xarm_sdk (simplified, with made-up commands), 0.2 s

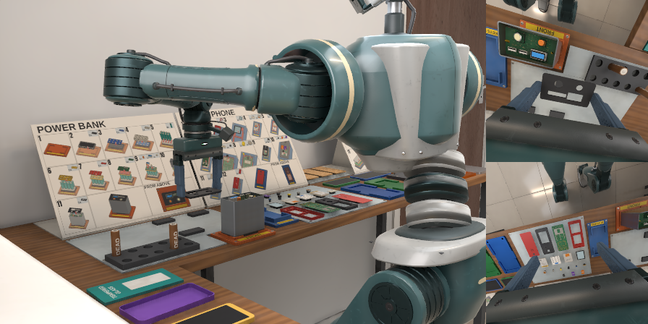R 347 -140 217, 0 0 -100, 0 100 0, 110. L 411 205 117, 0 0 -100, -2 100 0, 95. Base. Camera -625 949 402, 75 -64 -17, -65 -76 -2
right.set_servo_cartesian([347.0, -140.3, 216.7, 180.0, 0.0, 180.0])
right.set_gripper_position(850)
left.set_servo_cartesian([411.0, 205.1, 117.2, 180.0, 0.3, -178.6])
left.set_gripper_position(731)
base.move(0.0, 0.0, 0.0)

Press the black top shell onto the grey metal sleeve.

right.set_servo_cartesian([346.9, -140.0, 216.7, 180.0, 0.0, 180.0])
left.set_servo_cartesian([393.1, 170.6, 122.1, 180.4, 0.0, -179.1])
left.set_gripper_position(654)
base.move(0.1, 0.0, 0.0)
